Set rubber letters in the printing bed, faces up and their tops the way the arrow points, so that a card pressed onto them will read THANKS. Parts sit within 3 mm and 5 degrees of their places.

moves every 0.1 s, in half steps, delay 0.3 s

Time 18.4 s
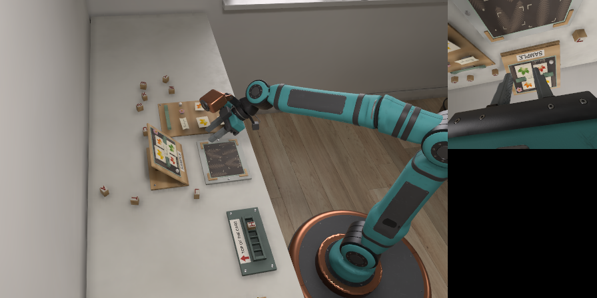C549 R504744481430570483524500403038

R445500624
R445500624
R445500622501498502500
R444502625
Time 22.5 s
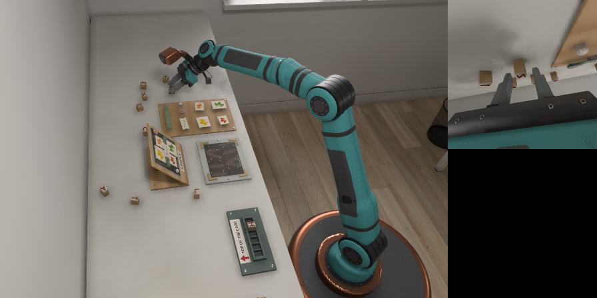C549 R463766564430570485522501402038

hold
hold
hold
R501494497
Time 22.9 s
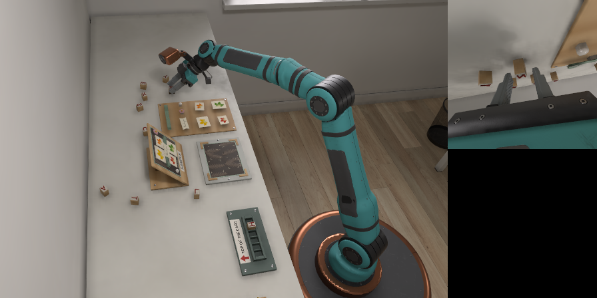C549 R463766564430570485522500402038

hold
hold
hold
R502498499500500500462
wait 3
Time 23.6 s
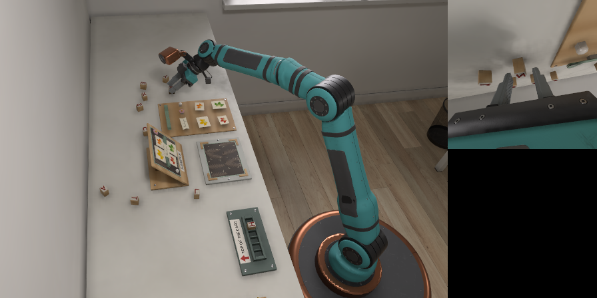C549 R463766564430570485522500402038

R501496497
R501486497
R500474496
R506450487
R513432473
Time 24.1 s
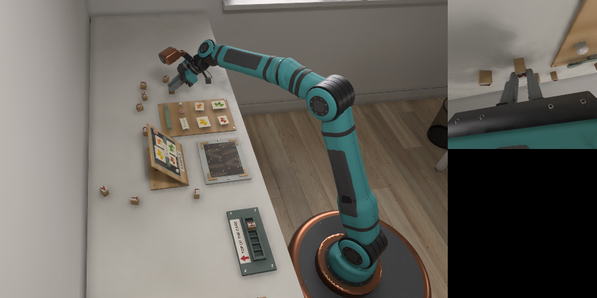C549 R463766564430570485522500402017

R528426444
R540432416
R550446391
R554458380
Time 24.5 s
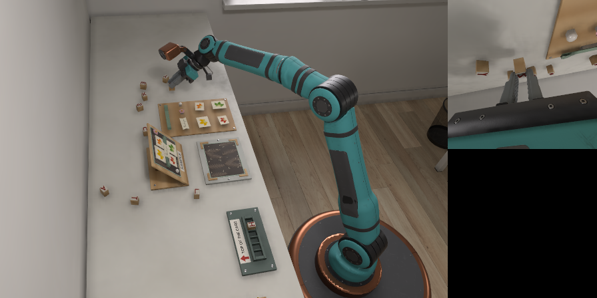C549 R464758561430570485522500402017

R556468375
R556474373
R558478372
R560480374
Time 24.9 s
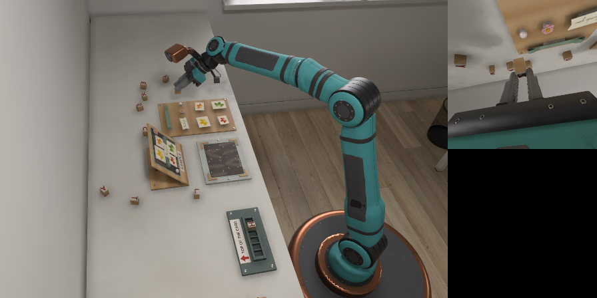C549 R472749544430570485521501402017

R559482372
R559484372
R558486372
R558490372
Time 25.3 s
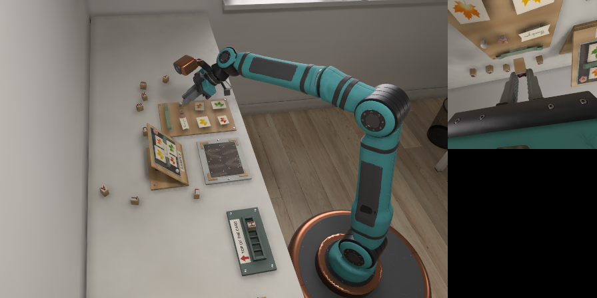C549 R482746522430570485521501402017

R558490372500500500500
R559492372
R559492372
R559494372
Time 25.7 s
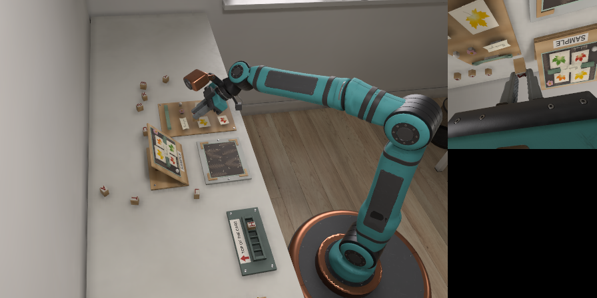C549 R492744500430570485521501402017

R558496372
R558496372
R558496372
R559496372
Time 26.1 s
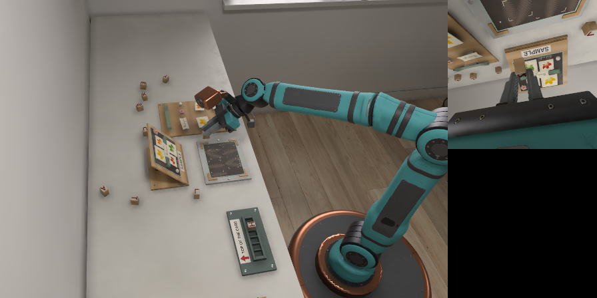C549 R502743479430570485521501402017

R559498372
R559498372
R558498372
R558498372
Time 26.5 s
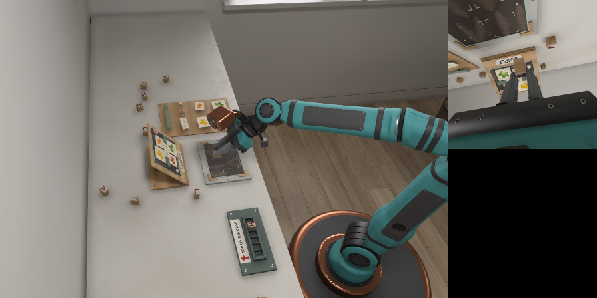C549 R512743457430570486521501402017

R558498372
R558500374
R558500374
R558504374
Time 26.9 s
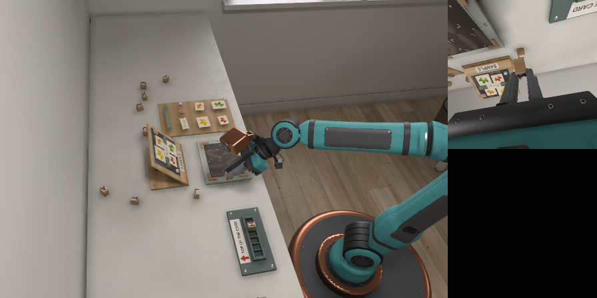C549 R522743435430570486521501402017

R556506375
R555512378
R551524390
R545538405
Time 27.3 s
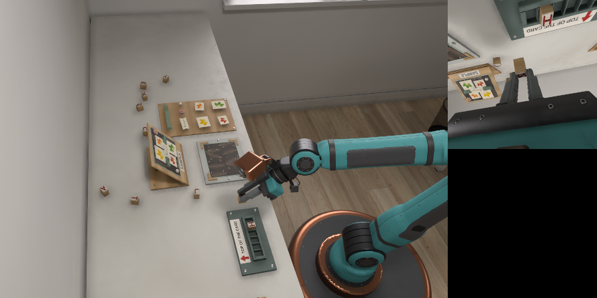C549 R532744413430570486521501402017

R531552432
R518560459
R508554482
R503540492
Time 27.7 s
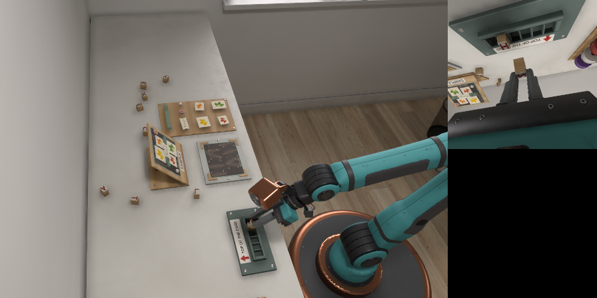C549 R541749395430570486521501402017

R502522499
hold
hold
hold
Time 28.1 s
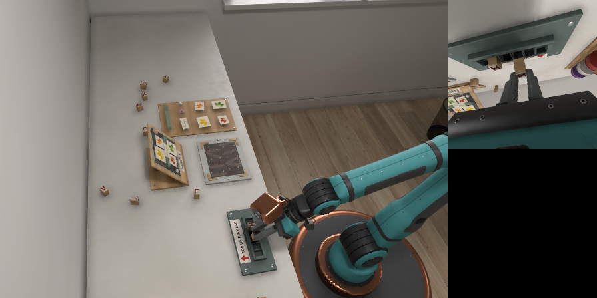C549 R542757392430570485521501402017

hold
hold
R500500500
R501502502
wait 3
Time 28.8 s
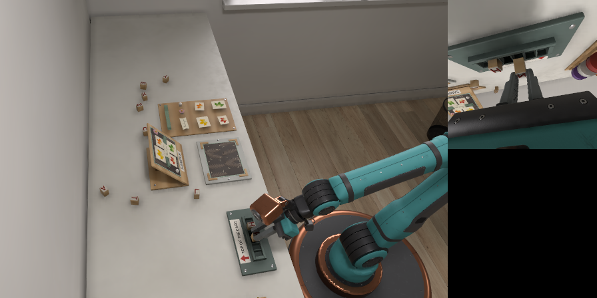C549 R542758392430570485521501402017

hold
R497500499500502500500
R497502499
R497506499
R500510500
R500512500
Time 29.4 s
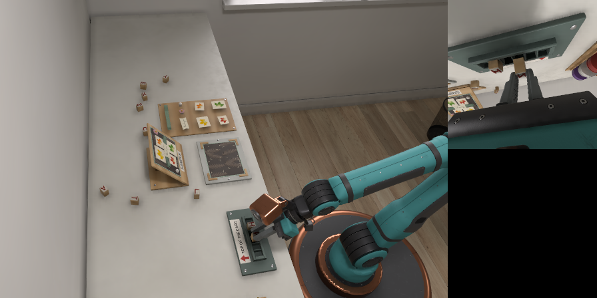C549 R542759392430570485521501402017

R500514500
R502514499
R500518500
R497518499
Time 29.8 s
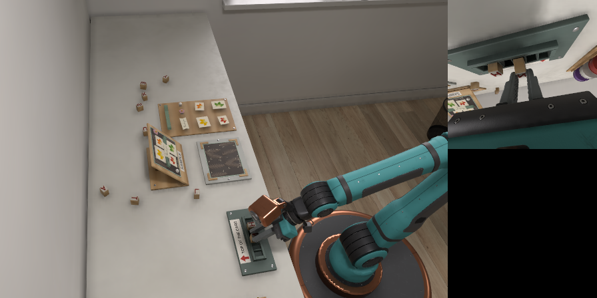C549 R541760392430570486521501402017

hold
hold
R500498500
hold
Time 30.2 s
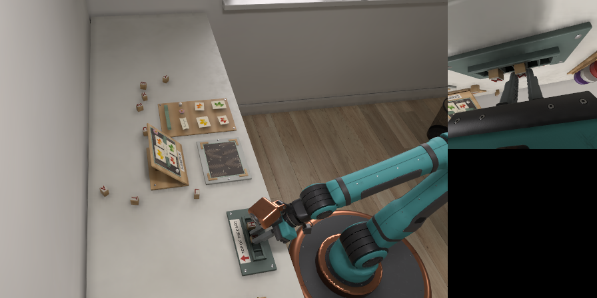C549 R542763392430570486521501402017

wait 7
R502498499500500500521
hold
hold
hold
R500496500
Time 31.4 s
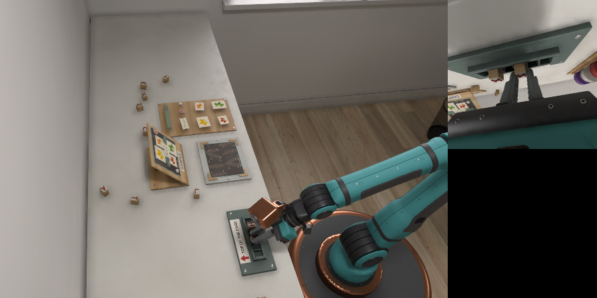C549 R542763392430570486521501402017

R500488500
R498474505
R496454517
R491440538501498502500
R486442568500496500500
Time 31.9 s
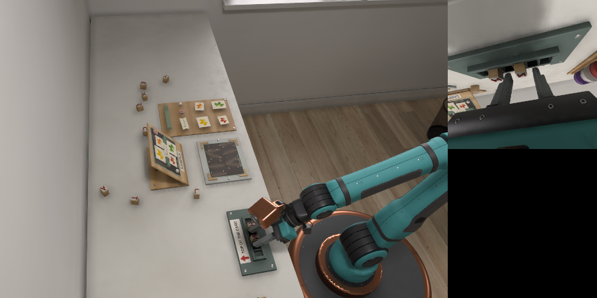C549 R542763392430570486521501402038

R479450594500494500500
R472464610500494500500
R468470616501494502500
R466476621501494502500
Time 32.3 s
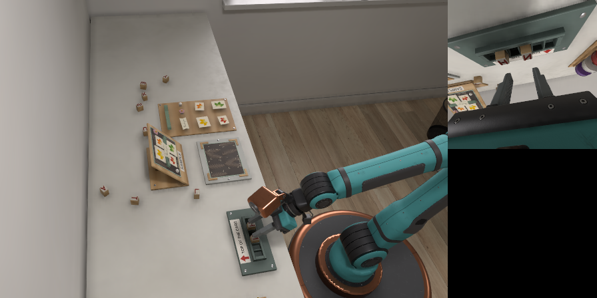C549 R540754397430570485522501402038

R463478626500494500500
R460482627502494499500
R455486627502494499500
R451488627502494499500
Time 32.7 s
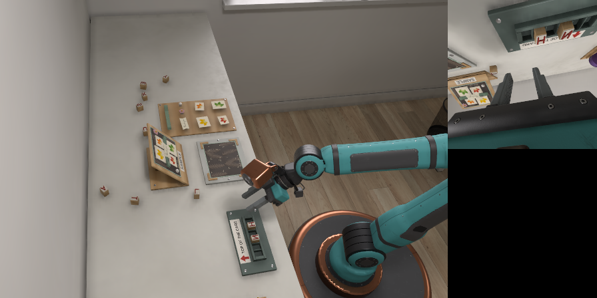C549 R535749414431570482525500403038

R448490625500492500500
R444490625500492500500
R440492622
R437492619502494499500
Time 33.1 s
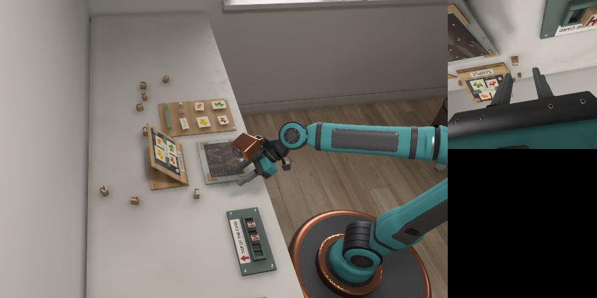C549 R527746438432570479530500405038

R434494616503494501500
R428494614501492502500
R425496611501494502500
R421496606500494500500
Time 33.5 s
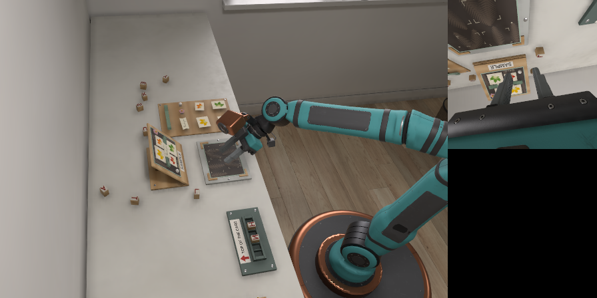C549 R516744459433570476534500406038

R418496603500494500500
R414498600500492500500
R412500599
R406500595501494502500
